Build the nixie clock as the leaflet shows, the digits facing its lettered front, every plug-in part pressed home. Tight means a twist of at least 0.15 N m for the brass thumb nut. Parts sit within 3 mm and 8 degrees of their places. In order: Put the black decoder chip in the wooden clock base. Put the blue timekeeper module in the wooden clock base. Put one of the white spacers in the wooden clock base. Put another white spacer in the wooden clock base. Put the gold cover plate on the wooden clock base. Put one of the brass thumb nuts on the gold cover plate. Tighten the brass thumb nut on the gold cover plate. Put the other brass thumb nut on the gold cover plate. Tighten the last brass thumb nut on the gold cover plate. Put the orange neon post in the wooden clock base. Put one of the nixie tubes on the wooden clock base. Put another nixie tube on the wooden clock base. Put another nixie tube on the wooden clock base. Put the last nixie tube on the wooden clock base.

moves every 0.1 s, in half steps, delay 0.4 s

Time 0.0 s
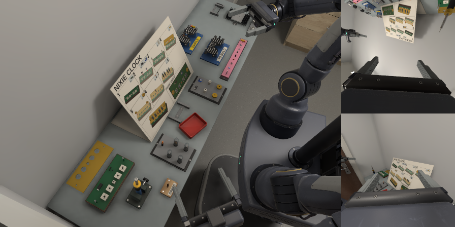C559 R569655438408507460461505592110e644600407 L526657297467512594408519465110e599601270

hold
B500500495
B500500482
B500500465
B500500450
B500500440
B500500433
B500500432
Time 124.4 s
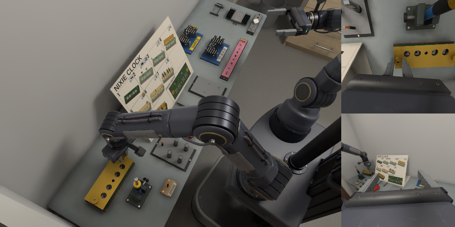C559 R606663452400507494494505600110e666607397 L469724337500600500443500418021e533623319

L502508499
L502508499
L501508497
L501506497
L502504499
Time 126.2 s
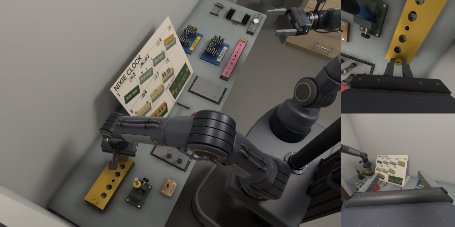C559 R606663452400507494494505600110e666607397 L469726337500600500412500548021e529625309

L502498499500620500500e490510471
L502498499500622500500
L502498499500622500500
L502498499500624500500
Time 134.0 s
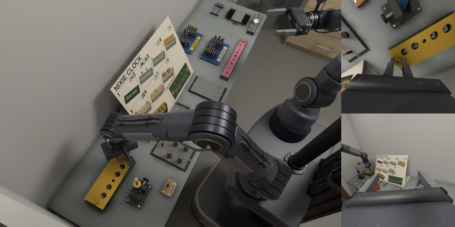C559 R606663452400507494494505600110e666607397 L469727336500600499403500475021e530624314

L502498499500616500500
L502498499500616500500
L502498499500616500500
L502498499500616500500e490510471
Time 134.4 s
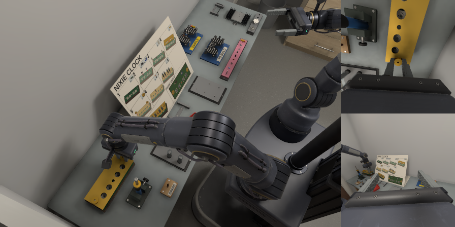C559 R606663452400507494494505600110e666607397 L469727336500600500417500556021e529625309

L502498499500618500500
L502498499502618499500
L502498499500616500500
L502498499500614500500
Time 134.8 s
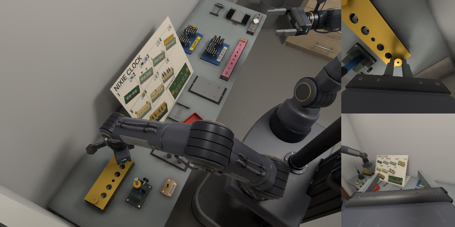C559 R606663452400507494494505600110e666607397 L469727336500600499487500599021e527627304

L502498499500616500500
L502498499500618500500
L502498499500616500500
L502500499500614500500
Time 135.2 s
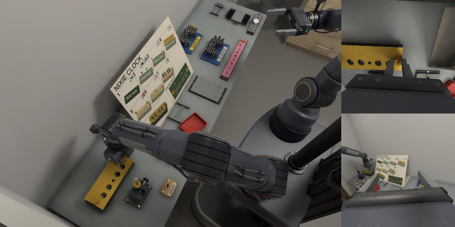C559 R606663452400507494494505600110e666607397 L469727336500600500566500575021e526629299

L502500499500616500500e490518475
L502500499500618500500
L502498499500616500500
L500500500500616500500
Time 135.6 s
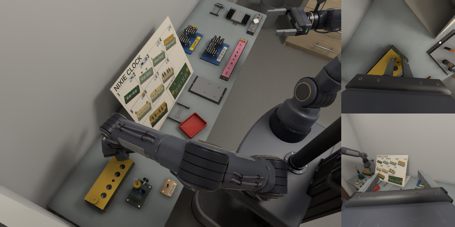C559 R606663452400507494494505600110e666607397 L469727336500600500600500499021e525631295

L500500500500616500500
L500498500500614500500
L500498500500616500500
L502498499500616500500e491522477
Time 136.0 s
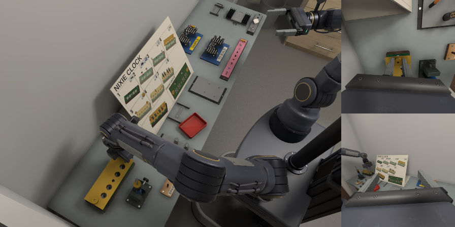C559 R606663452400507494494505600110e666607397 L469727336500600500565500424021e523634290

L502498499500608500500
L502498499500570500500
hold
hold
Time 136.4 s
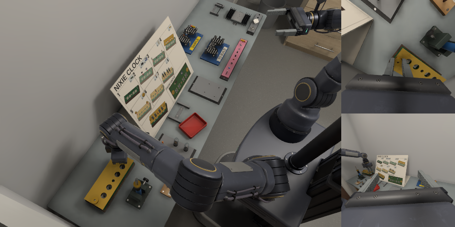C559 R605663452400507494494505600110e666607397 L469727337500600500475500403021e521638286

hold
L502498499500500500513
hold
hold
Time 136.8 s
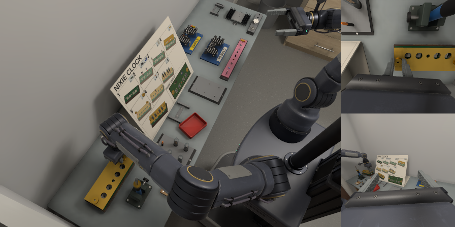C559 R606663452400507494494505600110e666607397 L469727337500600500447500415021e521640284

hold
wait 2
L502500499500474500500
L502500499500430500500
L502498499500398500500
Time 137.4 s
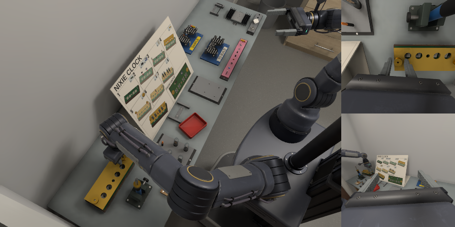C559 R606663452400507494494505600110e666607397 L469727336500600500447500415034e521640284

L502496499501386502500
L502498499501384502500
L502498499500386500500
L502498499500384500500
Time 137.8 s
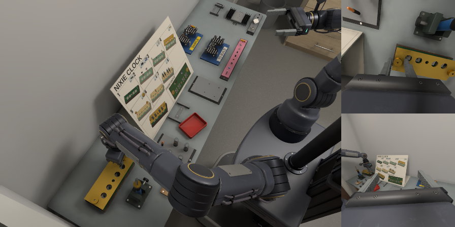C559 R605663452400507494494505600110e666607397 L469727336500600500499500400034e521638287

L502498499500384500500e505488516
L502498499500384500500
L502498499500386500500
L503498501500384500500
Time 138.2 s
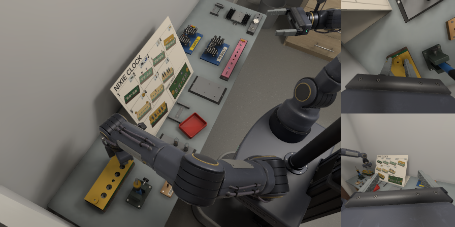C559 R605663452400507494494505600110e666607397 L469727336500600500567500426034e523634291

L503498501500384500500
L502498499500384500500
L502498499500384500500
L502498499500386500500
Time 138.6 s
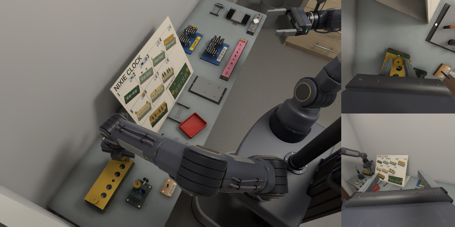C559 R606663452400507494494505600110e666607397 L469727336500600500600500502034e525631295

L502498499500386500500
L502498499500386500500e505494516
L503500501500384500500
L502500499500384500500
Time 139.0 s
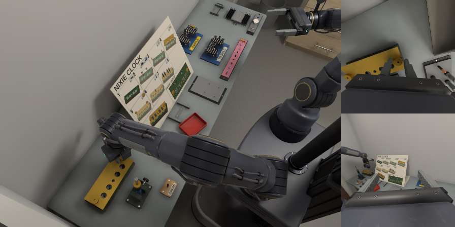C559 R606663452400507494494505600110e666607397 L469727336500600500564500576034e526628300

L502498499500382500500
L502498499500382500500
L502498499500386500500
L500498500500386500500
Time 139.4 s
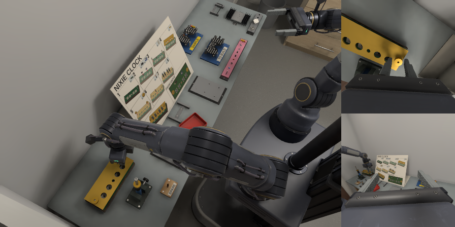C559 R606663452400507494494505600110e666607397 L470727336500600500486500599034e527627304

L500498500500384500500
L502500499500384500500
L502500499498386501500e505496520
L502498499498386501500
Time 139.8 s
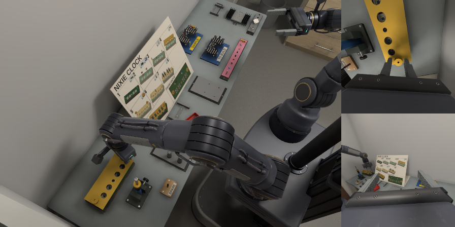C559 R606663452400507494494505600110e666607397 L469727336501600500416501554034e529625310

L502498499500382500500
L502498499501382502500
L502500499500384500500
L502498499500410500500
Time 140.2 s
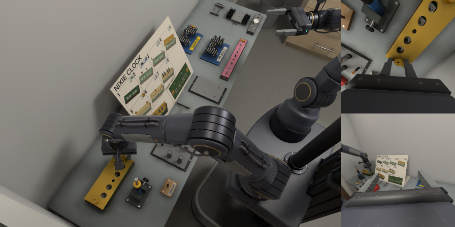C559 R606663452400507494494505600110e666607397 L469727336501600500404500473034e530624315

L500498500500456500500
hold
hold
L501500497500500500467
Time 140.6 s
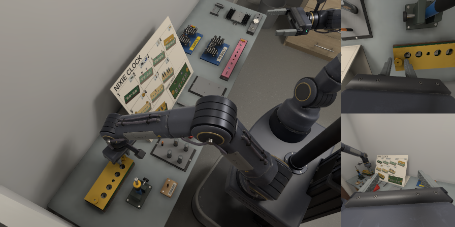C559 R606663452400507494494505600110e666607397 L469727337500600500455500411034e532624321

hold
L502498499
hold
hold
hold
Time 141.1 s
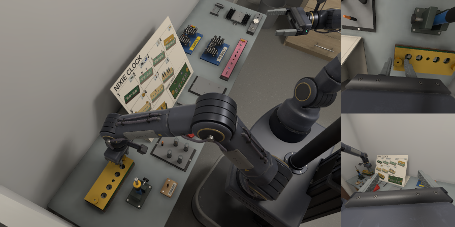C559 R606663452400507494494505600110e666607397 L469727336500600500457500410034e532624321

L502498499500508500500
L502498499500548500500
L502498499500590500500
L502498499501610502500
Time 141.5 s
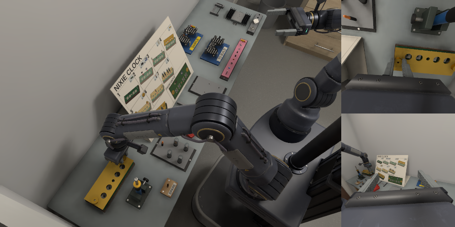C559 R606663452400507494494505600110e666607397 L469727337500600500456500410021e532624321

L502498499501614502500
L502498499500618500500
L502498499500618500500
L502498499500618500500
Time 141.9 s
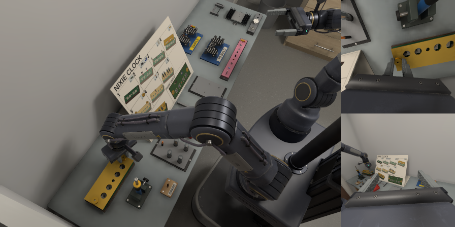C559 R606663452400507494494505600110e666607397 L469727337500600500416500445021e531624318

L502498499500614500500
L502498499500618500500
L502498499500618500500
L502498499500616500500
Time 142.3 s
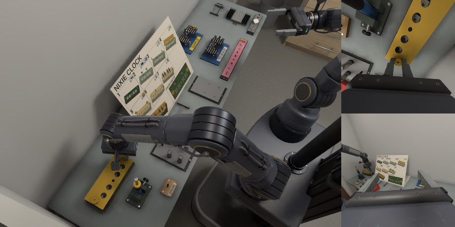C559 R606663452400507494494505600110e666607397 L469727337500600500404500526021e530625312

L502498499500616500500
L502498499499614498500
L502498499499616498500
L502498499500616500500
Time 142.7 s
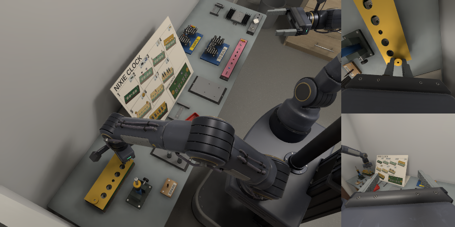C559 R606663452400507494494505600110e666607397 L469727337500600500458500591021e528626307

L502498499500618500500
L502498499500618500500e491512473
L502498499500618500500
L502498499500618500500
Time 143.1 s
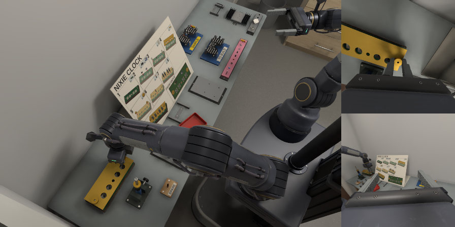C559 R606663452400507494494505600110e666607397 L469727336500600500539500592021e527627302

L502498499500616500500
L502498499500614500500
L502498499500618500500
L502498499500616500500
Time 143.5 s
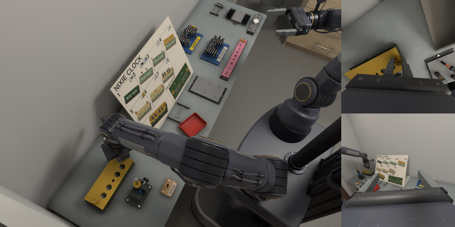C559 R606663452400507494494505600110e666607397 L469727336500600500595500530021e525630297

L502498499500616500500
L502498499500616500500e490520475
L502498499500616500500
L500498500500614500500
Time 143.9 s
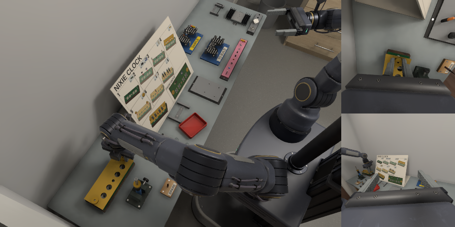C559 R606663452400507494494505600110e666607397 L469727336500600500586500448021e524632293

L500498500500616500500
L500498500500618500500
L502498499500610500500
L502498499500570500500
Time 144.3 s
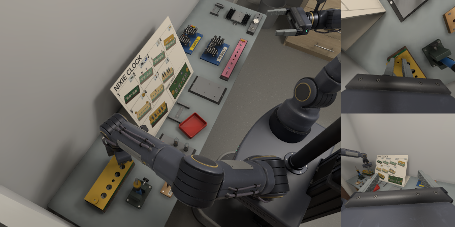C559 R606663452400507494494505600110e666607397 L469727336500600500518500402021e522636288

hold
L502498499500504500500
hold
L502498499500500500513
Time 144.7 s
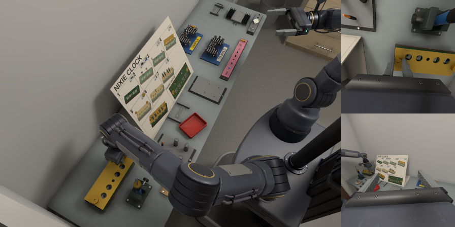C559 R606663452400507494494505600110e666607397 L469727337500600500447500415021e521639285

hold
hold
hold
L502498499500492500500
L502498499500452500500
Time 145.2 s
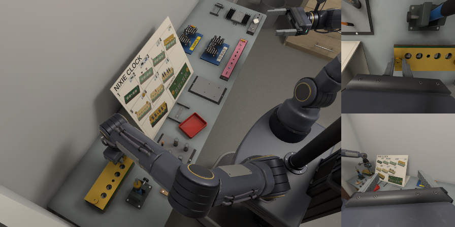C559 R606663452400507494494505600110e666607397 L469727337500600500447500415027e521639285

L502498499500410500500
L502498499500388500500e505486513
L502498499500382500500
L502498499500382500500
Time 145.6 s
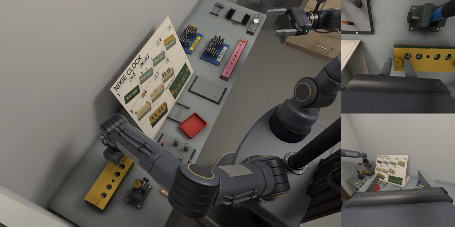C559 R605663452400507494494505600110e666607397 L469727336500600500468500405034e521638286

L503498501500382500500
L502498499500384500500
L502498499500384500500
L502498499500382500500
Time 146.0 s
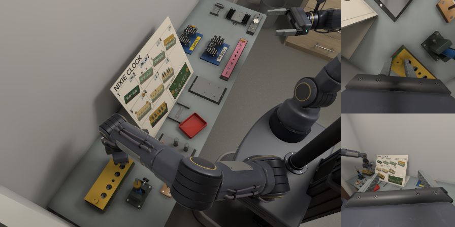C559 R605663452400507494494505600110e666607397 L469727336500600500541500409034e522635290

L503498498500384500500
L502500499500382500500
L502500499500382500500e506492518
L503498501500382500500
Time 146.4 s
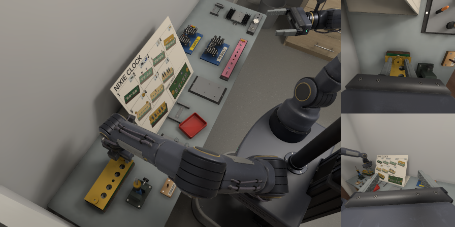C559 R606663452400507494494505600110e666607397 L469727336500600500596500471034e524632294

L502498499500382500500
L503498501500380500500
L502498499500380500500
L502498499500382500500
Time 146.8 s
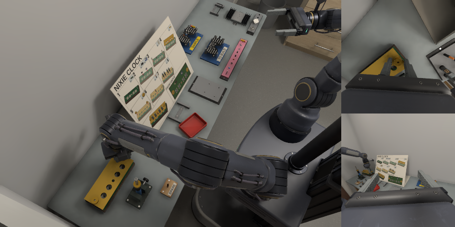C559 R606663452400507494494505600110e666607397 L469727336500600500585500553034e526629298

L502498499500384500500
L502498499500384500500
L502498499500382500500e504496519
L500498500500384500500
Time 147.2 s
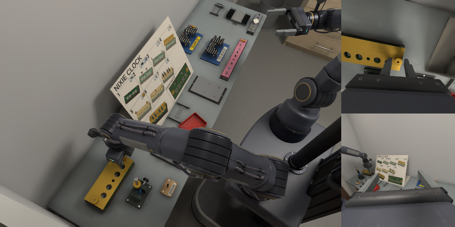C559 R606663452400507494494505600110e666607397 L469727336500600500514500599034e527627303

L502500499500384500500
L503498501500384500500
L502498499500384500500
L500498500500382500500
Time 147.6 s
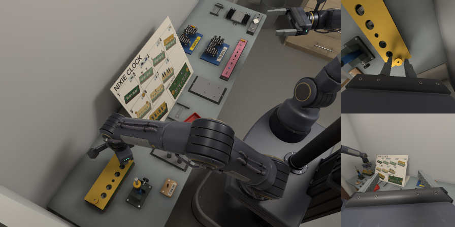C559 R606663452400507494494505600110e666607397 L469727336500600500427500568034e529626308

L500500500500382500500
L502500499500384500500
L501498497500382500500
L502498499500382500500
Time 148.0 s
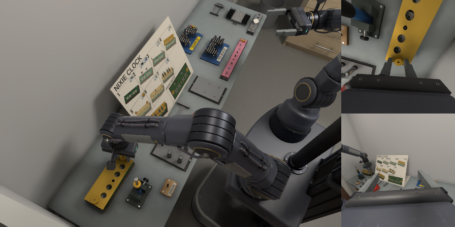C559 R606663452400507494494505600110e666607397 L469727337501600500400501499034e530625314

L502498499498390501500
L502500499498430501500e507500533
hold
L502498499500496500500
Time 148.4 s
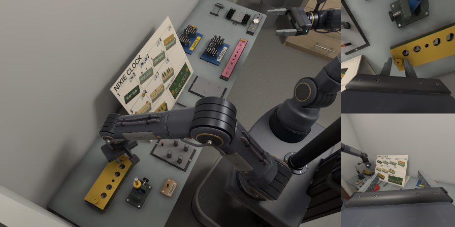C559 R606663452400507494494505600110e666607397 L469727337501600501435501424034e532624321

hold
L502498499500500500467
hold
hold
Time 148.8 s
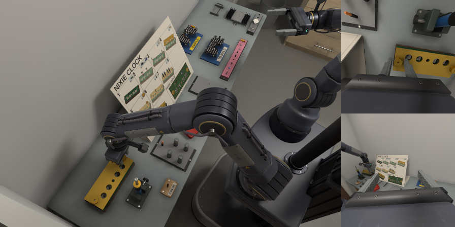C559 R606663452400507494494505600110e666607397 L469727337500600500461500408034e533624325

hold
hold
hold
L502500499500508500500
L502500499500548500500
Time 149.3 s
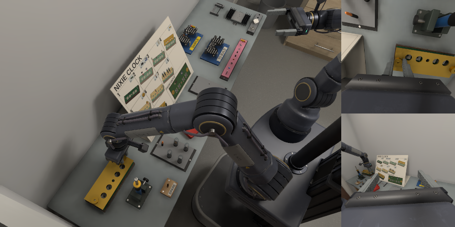C559 R606663452400507494494505600110e666607397 L469727337500600500461500408022e533624325

L502500499500592500500
L502500499502612499500
L502500499502616499500
L502500499502616499500
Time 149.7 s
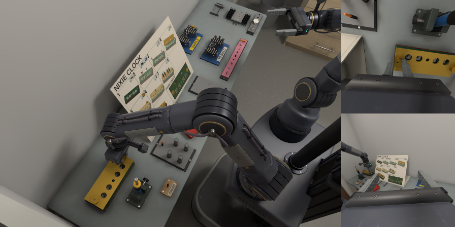C559 R606663452400507494494505600110e666607397 L469727337500600500448500414021e533624324

L502500499500614500500
L502500499500616500500
L502500499502618499500
L502500499502618499500
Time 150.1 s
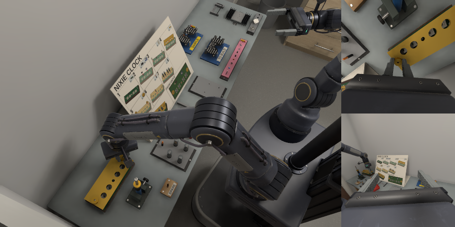C559 R606663452400507494494505600110e666607397 L469727337500600500402500482021e531624317

L503500498500618500500
L503500498500618500500
L503500498500616500500
L503500498500618500500
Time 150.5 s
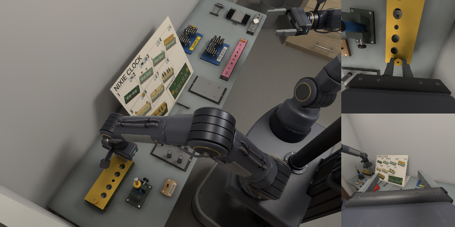C559 R606663452400507494494505600110e666607397 L469727337500600500421500562021e529625311

L503500498500618500500e490510471
L503500498500618500500
L503500498500618500500
L503500498500618500500
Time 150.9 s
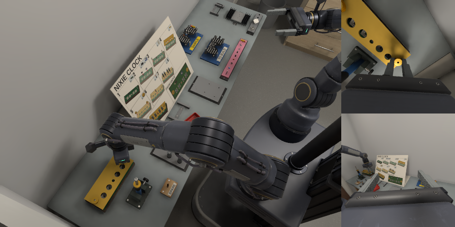C559 R606663452400507494494505600110e666607397 L469727337500600500495500600021e528626306

L502500499500616500500
L501500497500616500500
L501500497500618500500
L501500497500620500500
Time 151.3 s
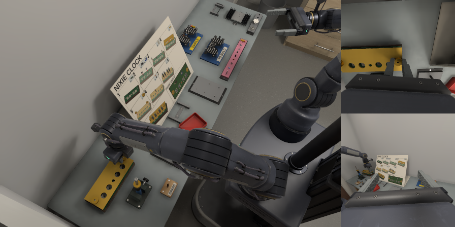C559 R606663452400507494494505600110e666607397 L469727337499600500573500569021e527628301

L501500497500618500500
L501500497500616500500
L501500497500618500500e490518475
L501500497498616501500
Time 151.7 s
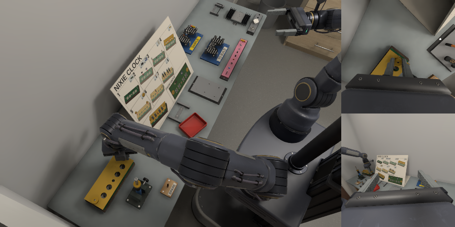C559 R606663452400507494494505600110e666607397 L469727337500600500599500490021e525630296

L501500497500616500500
L502500499500616500500
L502500499500618500500
L502500499500616500500
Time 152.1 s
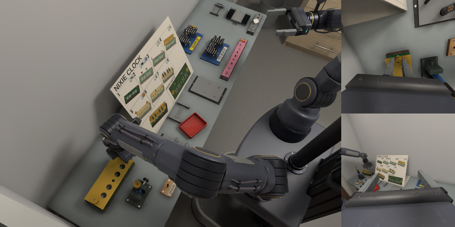C559 R606663452400507494494505600110e666607397 L469727337500600500557500418021e523633292

L502500499500610500500
L500500500500570500500
L500500500500528500500
hold
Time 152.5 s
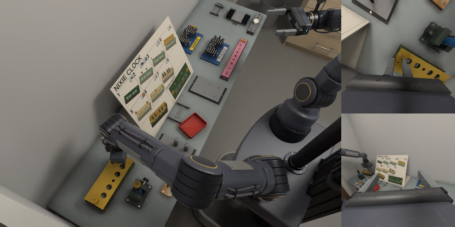C559 R606663452400507494494505600110e666607397 L469727337500600500466500406021e522637288

hold
L502500499501500502513
hold
hold
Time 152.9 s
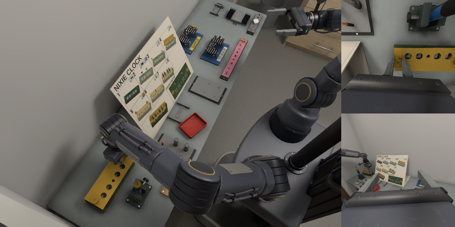C559 R606663452400507494494505600110e666607397 L469727337501600500447500415021e521638287

hold
hold
L502498499
L502498499500492500500
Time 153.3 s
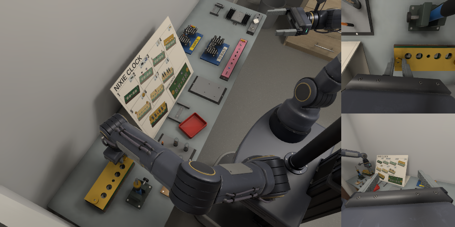C559 R606663452400507494494505600110e666607397 L469727337500600500447500415026e521638287

L502498499500458500500e499498503
L500498500500420500500
L502498499500402500500
L502496499500400500500
